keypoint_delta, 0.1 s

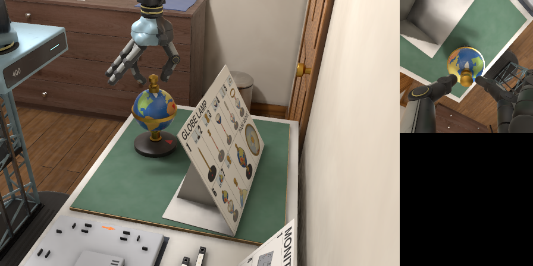R -120 485 1051, -1 100 -2, -94 -1 -35, 40, tips 0 -33 176, 30 124 157, 0 31 178, -30 122 159. Base. Camera 745, 2 54 84, 100 -3 0

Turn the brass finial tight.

R499501500486500502517500499t500508500i500499501m500491500r500502498
